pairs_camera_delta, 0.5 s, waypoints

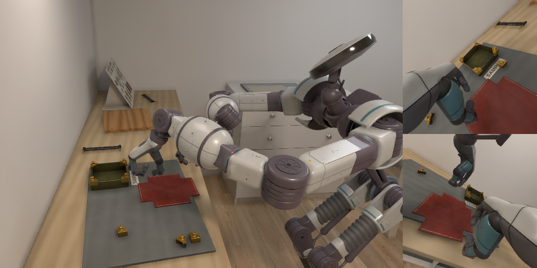R -44 127 1422, -18 92 35, -98 -14 -13, 15, tips 24 31 134, 26 80 135, 8 55 93. L -199 158 1286, 11 92 38, 99 -7 -12, 15, tips 24 -32 133, 26 -80 135, 8 -54 93. Base. Camera 744, 3 -92 -39

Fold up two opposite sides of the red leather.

R: position x=+11 y=+44 z=-30 rotation rx=-0.4 ry=-0.3 rz=-0.4 grip=-5 thumb thumb_x=+0 thumb_y=+4 thumb_z=-1 index index_x=+0 index_y=-3 index_z=-1 middle middle_x=+0 middle_y=+0 middle_z=+0 | L: position x=-33 y=+43 z=+13 rotation rx=+0.0 ry=+5.3 rz=+0.5 grip=-5 thumb thumb_x=+0 thumb_y=-3 thumb_z=-1 index index_x=+0 index_y=+2 index_z=-1 middle middle_x=+0 middle_y=+0 middle_z=+0 | base forward=+0 left=+0 turn_left=+0.0
